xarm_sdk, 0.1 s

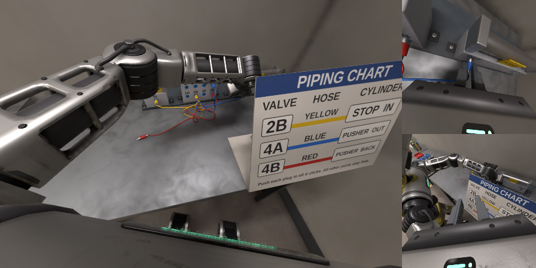R 255 -335 402, 30 83 -47, 94 -34 0, 28. L 624 -82 53, 64 -7 -77, 32 -88 34, 12. Base. Head 8 53. Camera 113 10 406, 59 8 -80, 14 -99 0
right.set_servo_cartesian([255.4, -335.0, 402.1, 179.8, -62.2, 70.2])
right.set_gripper_position(217)
left.set_servo_cartesian([623.8, -82.4, 52.6, 156.1, -32.7, 33.3])
left.set_gripper_position(89)
base.move(0.0, 0.0, 0.0)
head.move(8.1, 53.3)

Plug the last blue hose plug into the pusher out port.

right.set_servo_cartesian([254.9, -335.2, 402.2, 179.8, -62.2, 70.3])
left.set_servo_cartesian([622.8, -82.5, 52.6, 156.1, -32.7, 33.3])
left.set_gripper_position(182)
base.move(0.2, 0.0, 0.0)
